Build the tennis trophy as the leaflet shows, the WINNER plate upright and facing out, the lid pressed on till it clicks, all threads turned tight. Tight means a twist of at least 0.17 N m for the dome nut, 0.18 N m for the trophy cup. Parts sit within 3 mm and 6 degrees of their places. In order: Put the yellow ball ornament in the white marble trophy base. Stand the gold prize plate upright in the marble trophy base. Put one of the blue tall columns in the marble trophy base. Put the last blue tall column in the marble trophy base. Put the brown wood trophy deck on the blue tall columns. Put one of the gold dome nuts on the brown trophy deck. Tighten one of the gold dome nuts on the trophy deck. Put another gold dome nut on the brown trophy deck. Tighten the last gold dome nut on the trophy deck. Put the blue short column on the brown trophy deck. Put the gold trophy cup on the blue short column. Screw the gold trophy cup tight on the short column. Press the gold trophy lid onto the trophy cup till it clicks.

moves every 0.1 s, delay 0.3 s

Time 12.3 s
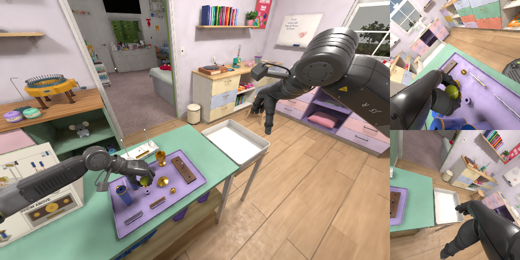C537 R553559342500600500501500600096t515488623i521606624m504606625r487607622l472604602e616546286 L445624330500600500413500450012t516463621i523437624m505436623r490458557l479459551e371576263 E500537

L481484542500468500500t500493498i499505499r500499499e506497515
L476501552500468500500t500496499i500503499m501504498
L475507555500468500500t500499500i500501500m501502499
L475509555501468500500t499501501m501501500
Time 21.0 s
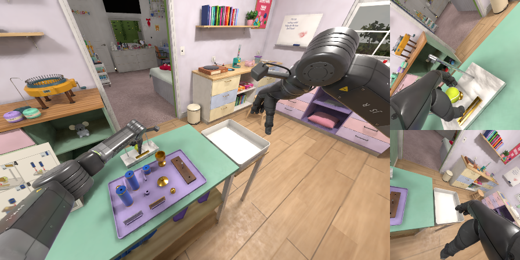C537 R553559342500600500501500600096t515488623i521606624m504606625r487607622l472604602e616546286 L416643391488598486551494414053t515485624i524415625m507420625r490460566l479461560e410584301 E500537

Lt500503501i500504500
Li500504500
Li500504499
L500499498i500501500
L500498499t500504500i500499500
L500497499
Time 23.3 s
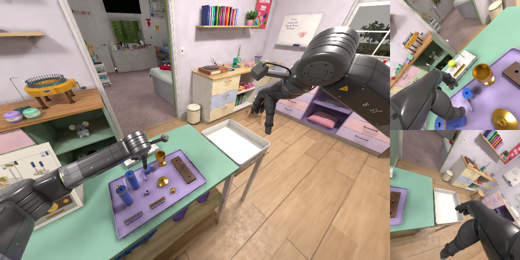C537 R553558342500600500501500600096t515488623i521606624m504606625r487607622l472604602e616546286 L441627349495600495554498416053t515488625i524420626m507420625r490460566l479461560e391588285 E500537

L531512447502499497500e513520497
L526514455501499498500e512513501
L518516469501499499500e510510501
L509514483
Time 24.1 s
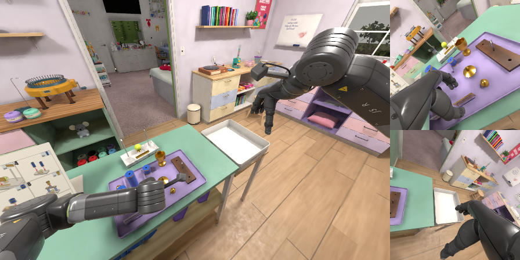C537 R553559342500600500501500600096t515488623i521606624m504606625r487607622l472604602e615546286 L459637317500600500557501418053t515488625i524420626m507420625r490460566l479461560e396598284 E500537

L500499499
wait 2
L500500499t500495500i500505500m500505500
L500501500
L500502500i500505500m500505500
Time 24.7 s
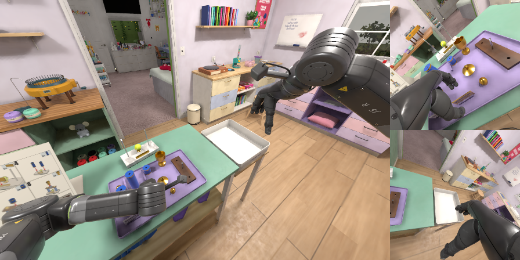C537 R553559342500600500501500600096t515488623i521606624m504606625r487607622l472604602e616546286 L459638317500600500557500418053t515488625i524420626m507420625r490460566l479461560e396598284 E500537

Lt500495500i500506500m500505500
L500501499t500495500i500506500m500505500
L499501499t500495500i500506500m500505500
L499502499t500495500i500506500m500505500
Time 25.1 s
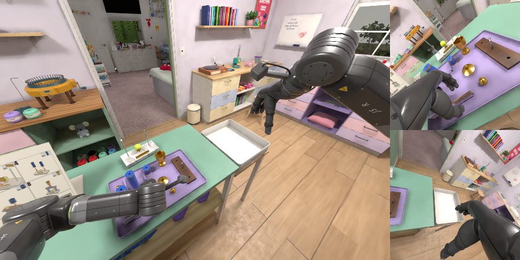C537 R553559342500600500501500600096t515488623i521606624m504606625r487607622l472604602e616546286 L459638317500600500557500418042t515482625i524426626m507426625r490460566l479461560e397598283 E500537

L499502499t500494500i500506500m500505500
L500505499t500494500i500506500m500505500
L500508500t500494500i500506500m500506500
L500511500t500494500i500506500m500506500
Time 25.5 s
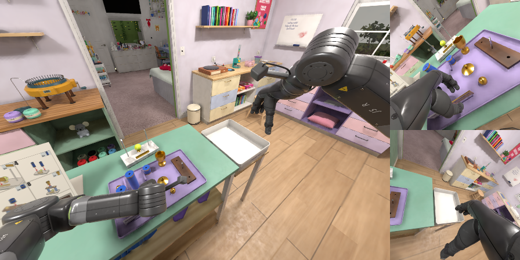C537 R553559342500600500501500600096t515488623i521606624m504606625r487607622l472604602e616546286 L459639317500600500557500418027t515475625i524435626m507433626r490460566l479461560e396599283 E500537

L500511499t500494500i500506500m500506500
L500509499t500494500i500507500m500506500
L500506499t500494500i500507500m500506500
Lt500494499i500507499m500506499
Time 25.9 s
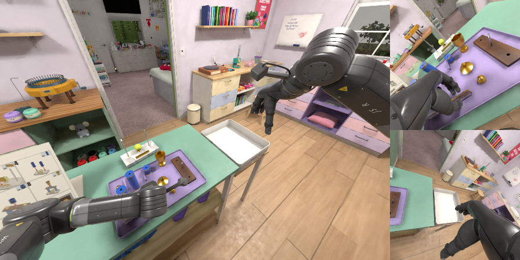C537 R553559342500600500501500600096t515488623i521606624m504606625r487607622l472604602e616546286 L459644317500600500557500418013t515468625i524442626m507440626r490460566l479461560e396600282 E500537

L499501499t500494499m500506499
Lt500494500i499502500m500505500
Lt500499499i499502499m499500500
L500499499t500492497i498506498m499503498r500500499l500500499
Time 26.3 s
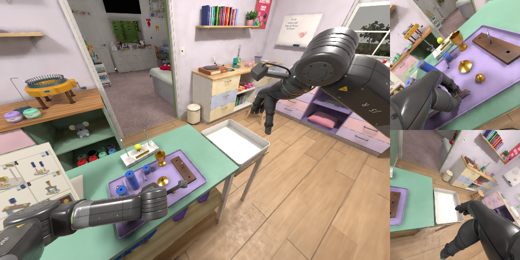C537 R553559342500600500501500600096t515488623i521606624m504606625r487607622l472604602e616546286 L459645317500600500557500418001t515463624i525447626m507446625r490460566l479461560e396601281 E500537

Lt501484493i497510496m499507496r500500497l500500497
Lt502479491i497512495m499509495l501500497
Lt502481492r500500497
L500499499t502481492i497512495m499509495r500500497l501499497
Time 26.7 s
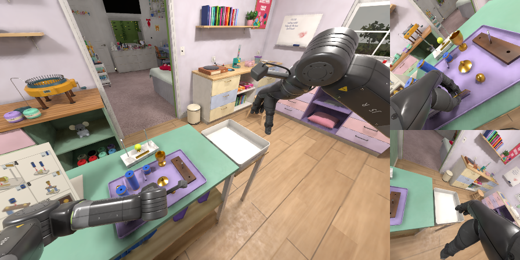C537 R553559342500600500501500600096t515488623i521606624m504606625r487607622l472604602e616546286 L459645317500600500557500418000t515461624i524448626m506448625r490460564l479461558e396601281 E500537

L500494499
L500485499r500500497
L498472503r500500497l500500498e498488509
L493461511500499500500e495475516
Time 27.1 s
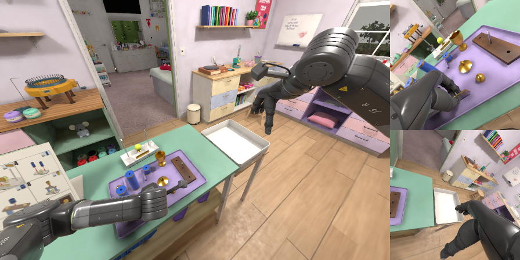C537 R553559342500600500501500600096t515488623i521606624m504606625r487607622l472604602e616546286 L459645317500600500557500418000t515460624i523448626m505448624r491460561l479460555e396601281 E500537

L486461524501498500500r499499497l500500498e490466517
L479472537501497501500e488470510
L474486547501497501500e488478503
L472494551501497501500r500499499l500499499e491484501
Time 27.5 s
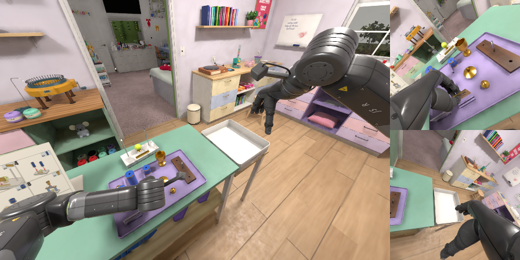C537 R553558342500600500501500600096t515488623i521606624m504606625r487607622l472604602e616546286 L457632322500600501558501418000t515460624i523448626m505448624r490459558l479460553e394592286 E500537

L471498552502497501500e494488501
L471498552502497501500e497490503
L472499551502496501500r500499499l500499499e501492505
L471499551502496501500e504493507
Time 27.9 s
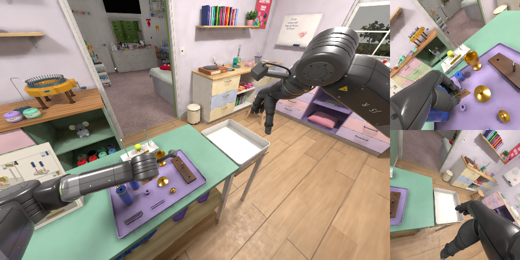C537 R553558342500600500501500600096t515488623i521606624m504606625r487607622l472604602e616546286 L447629341498600502561502421000t515460624i523448626m505448624r490458557l479459551e391585287 E500537

L472499551502497501500e507494509
L472501551503497502500e510495511
L472504551503497502500
L474508548503497502500
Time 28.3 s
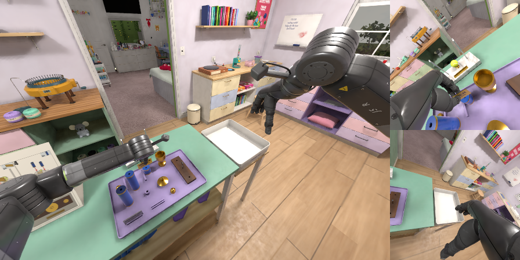C537 R553558342500600500501500600096t515488623i521606624m504606625r487607622l472604602e616546286 L435629361497600503565504424000t515460624i523448626m505448624r490458556l478458551e392582290 E500537

L478513539502497501500
L486516526
L492513513
L497507504
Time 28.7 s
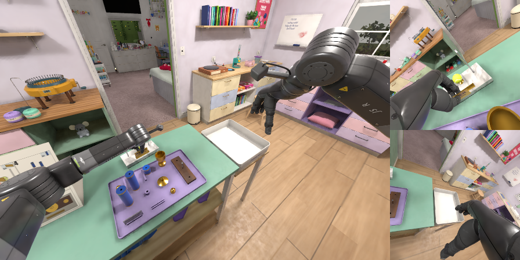C537 R553559342500600500501500600096t515488623i521606624m504606625r487607622l472604602e616546286 L425632380495600505568507427000t515460624i523448626m505448624r490457556l478458551e398582295 E500537

L500502500
L501500499
hold
Lt501482493
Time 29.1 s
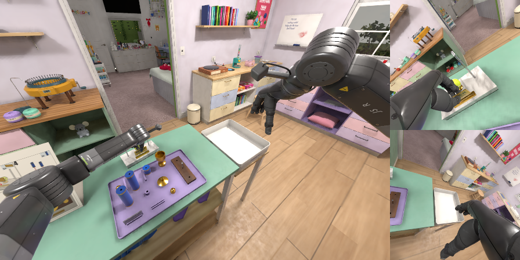C537 R553558342500600500501500600096t515488623i521606624m504606625r487607622l472604602e616546286 L423635384495600505568507427000t515460624i523448626m505448624r490458556l478458551e400583296 E500537

hold
hold
L500500500499500501500
L500502501496499502500
L501503501494499502500
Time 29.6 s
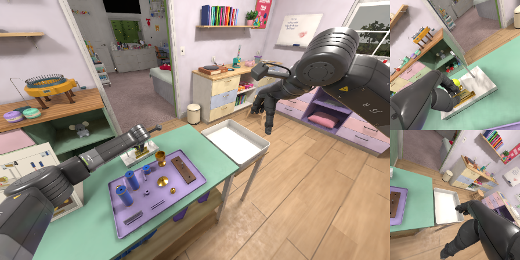C537 R553558342500600500501500600096t515488623i521606624m504606625r487607622l472604602e616546286 L423635384495600505568508427000t514460624i523449626m505448624r490458556l478458551e400583296 E500537

L500503501
L500503500
L499503499
L500502498
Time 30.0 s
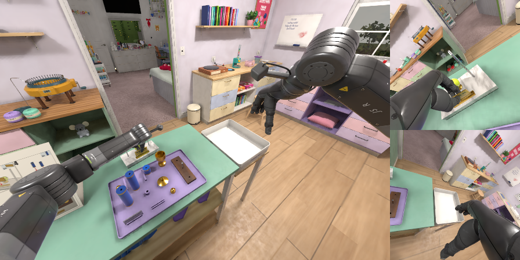C537 R553559342500600500501500600096t515488623i521606624m504606625r487607622l472604602e616546286 L424637384493600500569505428000t514460624i523449626m505448624r490458556l478458551e403583298 E500537

L500501499
L501500500
L502500500501500499500
L501500500502500498500
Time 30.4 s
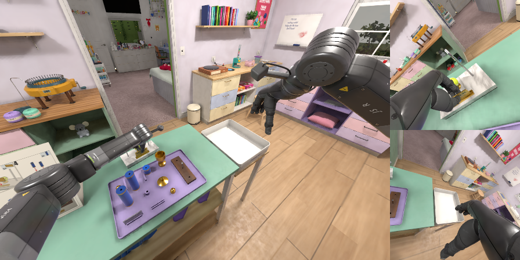C537 R553558342500600500501500600096t515488623i521606624m504606625r487607622l472604602e616546286 L423638384492600500569505428000t514460624i523449626m505448624r490458556l478458551e404583298 E500537

L500501499503500497500
L498502498503500497500
L498503497503500497500
L498503498502500497500
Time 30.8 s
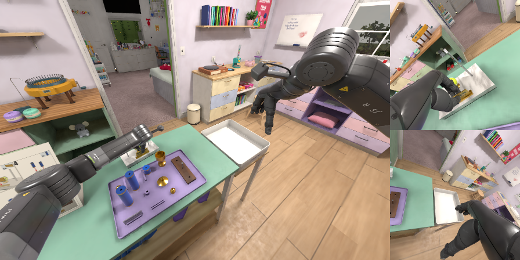C537 R553559342500600500501500600096t515488623i521606624m504606625r487607622l472604602e616546286 L424639385494600501569505428000t514460624i523449626m505448624r490458556l478458551e403584297 E500537

hold
L500500499
hold
hold
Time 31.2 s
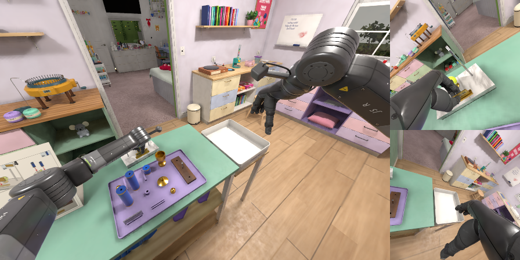C537 R553558342500600500501500600096t515488623i521606624m504606625r487607622l472604602e616546286 L423640384498600505569505428000t514460624i523449626m505448624r490458556l478458551e401585295 E500537

Lt501491497i499506498m500504498
L500499499t501500500i500501500m500501500
Lt500501500i500499500m500499500
L500499499t500501500i500498500m500498500
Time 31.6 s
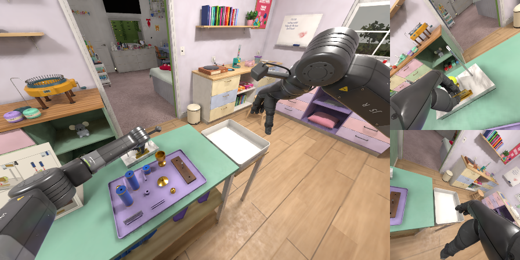C537 R553559342500600500501500600096t515488623i521606624m504606625r487607622l472604602e616546286 L423640384498600505569505428000t514460624i523448626m505448624r490458556l478458551e401585296 E500537

L500498499t500501500i500497500m500497500
Lt500502500i500497500m500497500
L500496499t500509500i500488500m500490500r500500503l500501503
L499494499t500514500i500484500m500485500r500501504
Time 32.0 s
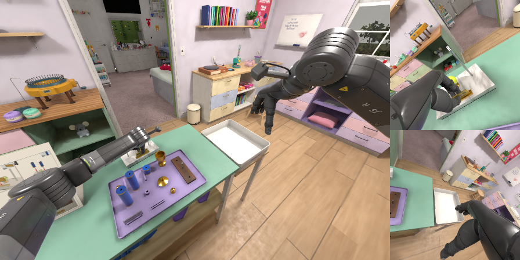C537 R553559342500600500501500600096t515488623i521606624m504606625r487607622l472604602e616546286 L423640384498600504569504428002t514463624i523446626m505446625r490458556l478458551e401585295 E500537

L499487499t501518500i500484499m501480500r500502507l501502506
L499480497t501519500i500482499m501475500l500501503e494489501
L501474486i500487500m502471500r500500504
L502473471499498500500t500507500m502478499r500500502l500500502
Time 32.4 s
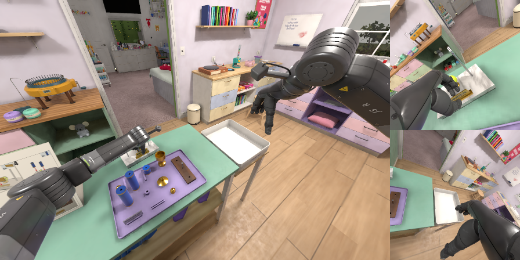C537 R553558342500600500501500600096t515488623i521606624m504606625r487607622l472604602e616546286 L423638384498600504569504428027t514475624i523431626m505436623r490459560l478460554e400584296 E500537

L504473458499497499500m500497501r500500502
L505475451498497499500m500507502
L505477448498497499500m499509502r500500502l500500502
L505478448498496499500m500505501e480493484
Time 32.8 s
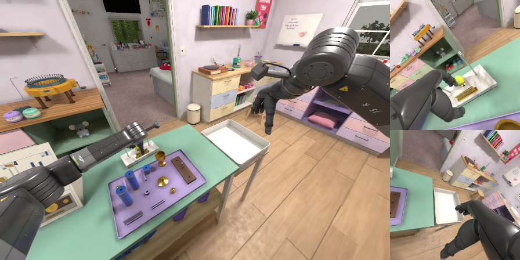C537 R553559342500600500501500600096t515488623i521606624m504606625r487607622l472604602e616546285 L424628375498600504571504429060t515488624i523419626m507408623r490459564l478460557e394580292 E500537

L505479449498496500500e482492485
L506480449497496500500m500501500l501500501e485492487
L506484450497497499500
L505492454498497499500
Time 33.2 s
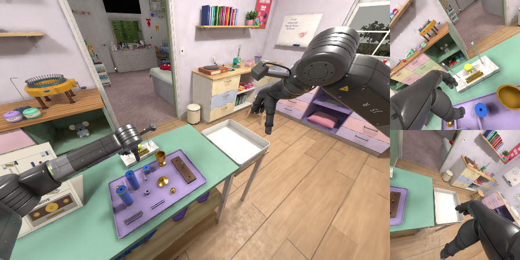C537 R553558342500600500501500600096t515488623i521606624m504606625r487607622l472604602e616546286 L426619355499600503574503433055t515488624i523419626m506417626r490459566l478461559e385578285 E500537

L503503467
L502511483
L500511494
L500505498499500500500
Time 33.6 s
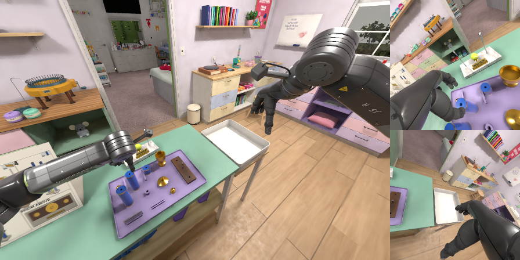C537 R553558342500600500501500600096t515488623i521606624m504606625r487607622l472604602e616546286 L428616339500600501576501435055t515488624i523419626m506418625r490459566l479461560e381578280 E500537

L500500499
hold
hold
hold
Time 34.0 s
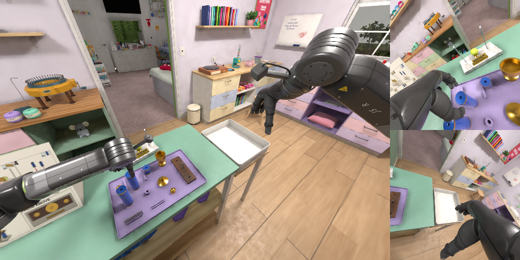C537 R553559342500600500501500600096t515488623i521606624m504606625r487607622l472604602e616546286 L428619337500600500577500436055t515488624i523419626m506418625r490459566l479461560e381579279 E500537

L500512499t500497500i500503500m500503500
L500524499t500495500i500505500m500505500
L501526498m500505500
L500517499t500496500i500505500m500505500
L500508499t500496500i500506500m500505500
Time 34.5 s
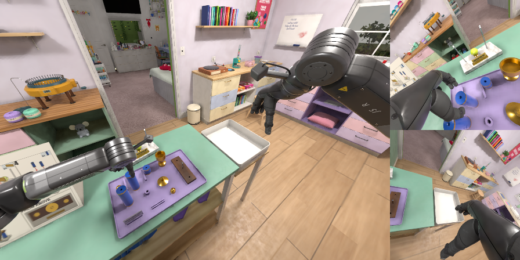C537 R553558342500600500501500600096t515488623i521606624m504606625r487607622l472604602e616546286 L428622337500600500576500436053t515487624i523420626m506419625r490459566l479461560e381581279 E500537

L500503499t500496500i500506500m500505500
Lt500496500i500506500m500505500
Lt500496500i500506500m500505500
Lt500496500i500506500m500505500
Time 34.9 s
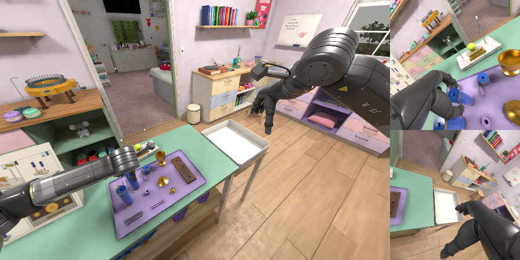C537 R553559342500600500501500600096t515488623i521606624m504606625r487607622l472604602e616546286 L429628337500600500577500436041t515482624i523427626m506426625r490459566l479461560e381583278 E500537

Lt500496500i500507500m500505500
Lt500501500i500501500m500505500
Lt500496499i500504499m500502499
Lt501487497i499507498m500504498r500500498l500500498
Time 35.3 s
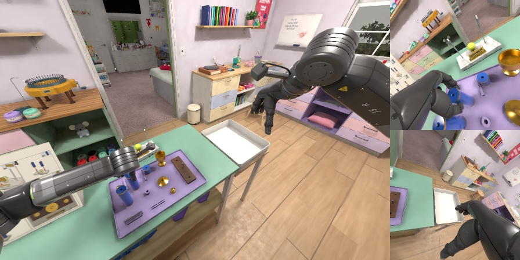C537 R553559342500600500501500600096t515488623i521606624m504606625r487607622l472604602e616546286 L429629337500600500577500436031t515478625i524433626m506431626r490459566l479461560e381583278 E500537

Lt502478495i499510497m500507497r500500497
Lt502483497i499508498m500506498l501500497
L500494500t502483496i499509497m499507497r500500497
L500485500i498510497m499508497r500500497l501500498
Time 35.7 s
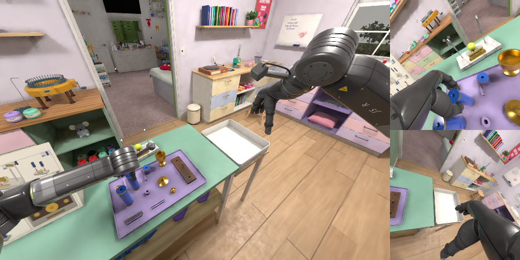C537 R553559342500600500501500600096t515488623i521606624m504606625r487607622l472604602e616546286 L429629337500600500576500436029t515478624i524435626m506433625r490459565l479461559e381583278 E500537

L500475508500501500500t502483496l500500498
L500468521500503500500r500500497l500500498e504485513
L500465534500505500500l500500498e507483518
L500466543500506500500r500500497l500500498e510484520
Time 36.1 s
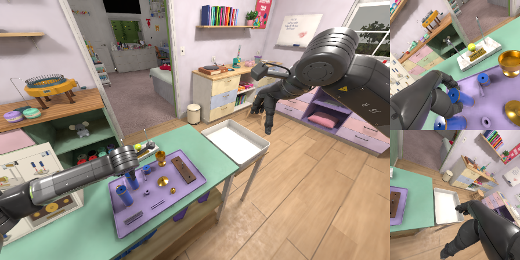C537 R553559342500600500501500600096t515488623i521606624m504606625r487607622l472604602e616546286 L429625337500600500576500435028t515477624i524435626m506433625r490459562l479460556e382581279 E500537

L499468547500507500500e514487521
L499469548500508500500t502481495i499510497m500508497r500499497l500499498e515485521
L499469548501508500500t502479495i499511497m500509497e516483521
L499468547501507500500t502478494i499512497m500510497
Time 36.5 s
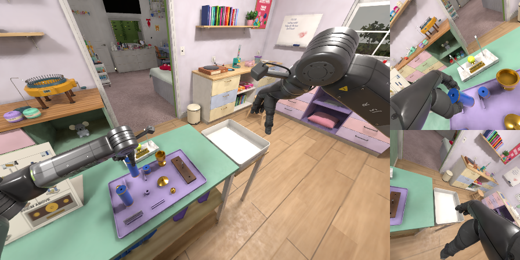C537 R553558342500600500501500600096t515488623i521606624m504606625r487607622l472604602e616546286 L428612351500600499572500431028t515477624i523435626m506433625r491460559l479460553e386575287 E500537

L499468548501507500500r499499499l500499499
L500469548501508500500t503478494i498512496m500510496
L500469548501508500500r499499499l500499499
L499468548501507500500
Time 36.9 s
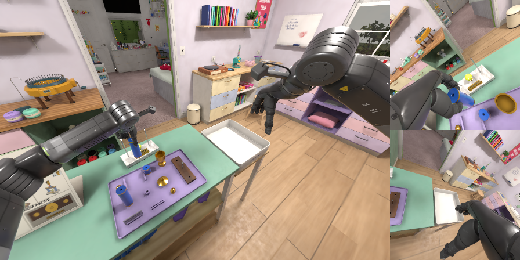C537 R553558342500600500501500600096t515488623i521606624m504606625r487607622l472604602e616546286 L428601370500600499565499424027t514476624i524435626m506433625r491459557l479459552e393568295 E500537

L499471548501507501500
L499476547502507501500
L500487539502506501500
L499502524501504500500
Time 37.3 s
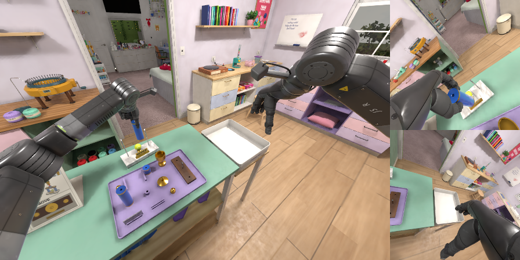C537 R553558342500600500501500600096t515488623i521606624m504606625r487607622l472604602e616546286 L428589389501600499556498417027t515476624i524436625m507434625r490458556l478458551e405560304 E500537

L499511510501502500500
hold
hold
hold
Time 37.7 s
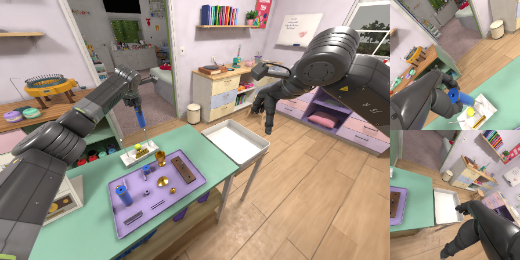C537 R553558342500600500501500600096t515488623i521606624m504606625r487607622l472604602e615546285 L428586402500600499550499414027t515476624i524436625m507434625r490458556l478458551e414557308 E500537

hold
hold
L499504500
L498509501499500499500
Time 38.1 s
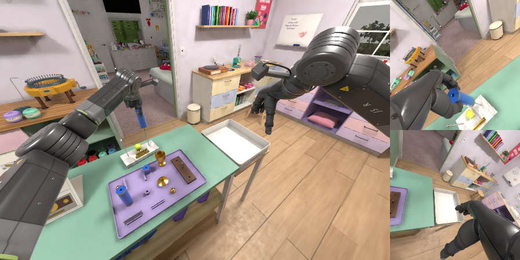C537 R553558342500600500501500600096t515488623i521606624m504606625r487607622l472604602e616546286 L428588403500600500550500413027t515476624i524436625m507434625r490458556l478458551e414558308 E500537

L498515501498500499500
L500519500t504478494r500499500
L500528499e499511499
L500537498
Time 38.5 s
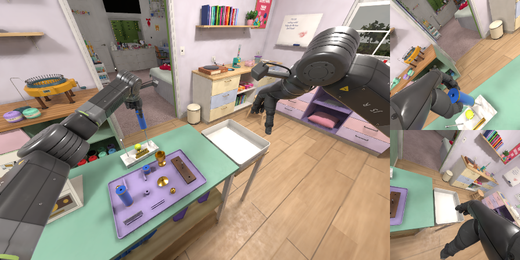C537 R553558342500600500501500600096t515488623i521606624m504606625r487607622l472604602e616546285 L427592404501600498550498414027t515476624i524436625m507434625r490458556l478458551e415559309 E500537

L499543498
L500545499
L499544499
L500540499
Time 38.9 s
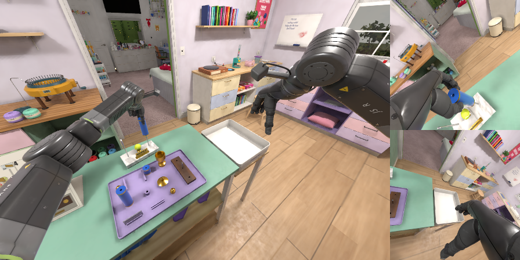C537 R553559342500600500501500600096t515488623i521606624m504606625r487607622l472604602e616546286 L427605404501600498550498413027t515477624i524436625m507434625r490457556l478458551e414565308 E500537

L500530499
L501520499
L500509498
L500503498
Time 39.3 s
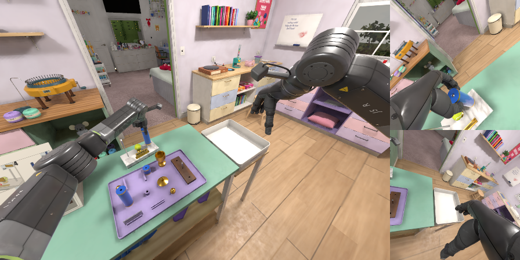C537 R553559342500600500501500600096t515488623i521606624m504606625r487607622l472604602e616546285 L427621404501600498550498413027t515477624i524436625m507434625r490457556l478458551e416573307 E500537

hold
hold
Lt502488498i499506499m500505499
L500499499t501500500i500501500m500501500
Lt500501500i500499500m500499500
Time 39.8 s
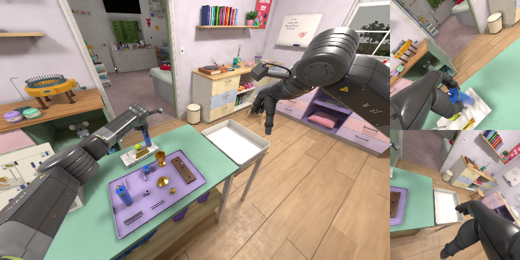C537 R553559342500600500501500600096t515488623i521606624m504606625r487607622l472604602e616546286 L427623404501600498550498413029t516478625i524435626m507433625r490457556l478458551e416574307 E500537

L500498499t500501500i500498500m500498500
Lt500501500i500498500m500498500
L500495499t500502500i500497500m500497500
L499486499t500508500i500489500m500491500r500501504l500501503
L499475498500501500500t499511500i499485500m500487500
L499462494501509500500t499508500r500502507l501502506e482484497
L500454487501519500500t500503500l500501504
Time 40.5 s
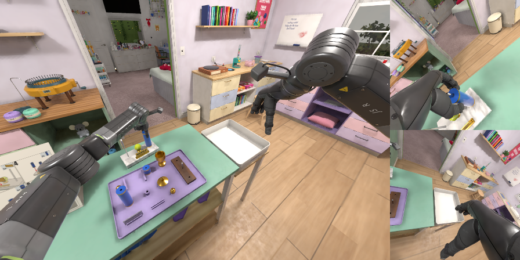C537 R553559342500600500501500600096t515488623i521606624m504606625r487607622l472604602e616546285 L427623404501600498550498413034t516480625i524432626m507430625r490457556l478458551e416573307 E500537

L498458471501527500500r500499503l500500503
L499470455500531499500r500500502l500500502
L498489443500532499500r500500502
L499501440500532499500
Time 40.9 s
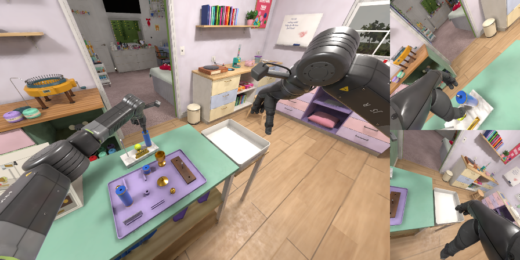C537 R553558342500600500501500600096t515488623i521606624m504606625r487607622l472604602e616546285 L427608401500600499536499407056t515489625i524418626m507418625r490459563l478460557e405568303 E500537

L500509439499533499500l501500501
L501510440499533499500r500501501e460502454
L501511439500533499500
L500510439500532499500l500501501
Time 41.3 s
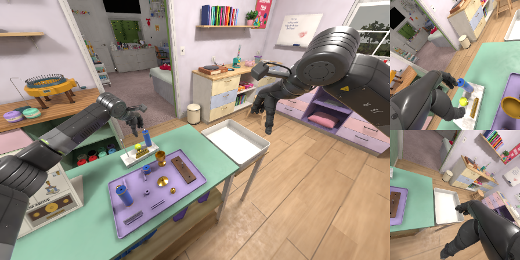C537 R553558342500600500501500600096t515488623i521606624m504606625r487607622l472604602e616546286 L427604380500600500494500400055t515488625i523418626m507418625r490459565l478460558e385571287 E500537

L500511439500532500500
L500510440500532500500
L500511440499533500500
L500511440499533499500
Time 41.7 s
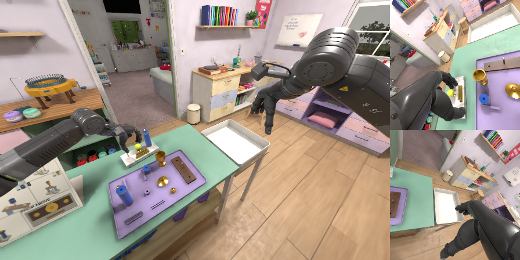C537 R553558342500600500501500600096t515488623i521606624m504606625r487607622l472604602e616546286 L427608357500600500453500412055t515488625i523418626m507418625r490460566l479461559e372570269 E500537

L501513442499531499500
L501515445500529499500
L500515458500523500500
L500513472499516500500
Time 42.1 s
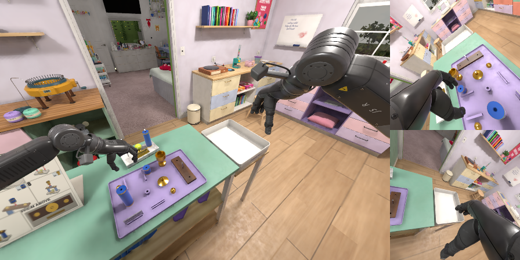C537 R553558342500600500501500600096t515488623i521606624m504606625r487607622l472604602e616546286 L427613334500600500420500440055t515488625i523418626m507418625r490460566l478461560e366567254 E500537

L500508487
L501503495
hold
L501500499500500500500
